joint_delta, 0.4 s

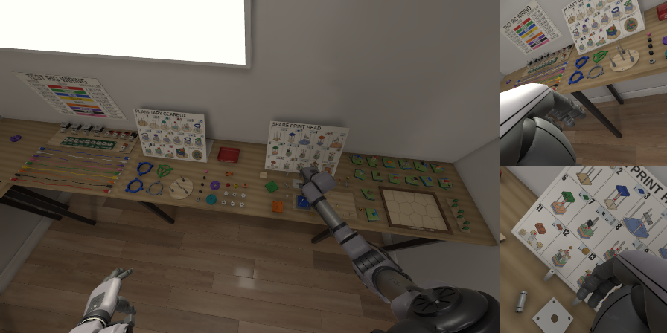R joints 0 23 81 4 -49 32, 469 -482 123, -1 -1 -100, 89 -45 0, 55, tips 15 12 124, 24 82 125, 5 81 125, -14 82 122, -35 79 109. L joints -19 19 133 11 -76 13, 369 320 271, 0 0 -100, -100 0 0, 96, tips 15 12 123, 26 -105 124, 5 -106 125, -16 -106 122, -40 -102 103. Torso joints 762. Base. Head -28 58. Camera 221 -32 961, 47 -25 -85, -47 -88 0

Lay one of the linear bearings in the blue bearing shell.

R641459275625613223491t500503500i500496500m500497500r500496500l500500500 L499501500501500501500 B500500500
